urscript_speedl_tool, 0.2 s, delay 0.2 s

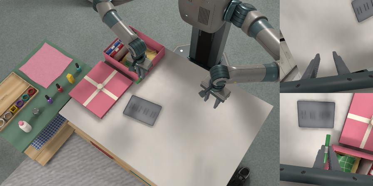R -105 1384 815, 0 100 -1, -85 0 53, 13. L 239 1315 609, 0 100 0, -71 0 70, 46. Base. Camera 1527, -7 89 45, 100 8 0

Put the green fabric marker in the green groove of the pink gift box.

speedl(in_tool([-0.175, 0.153, -0.003, 0.00, 0.00, 0.09]), a=5) # right
rq_move(238) # right
speedl(in_tool([0.000, 0.000, 0.000, 0.00, 0.00, 0.00]), a=5) # left
rq_move(164) # left
set_base([0.000, 0.000, 0.00])
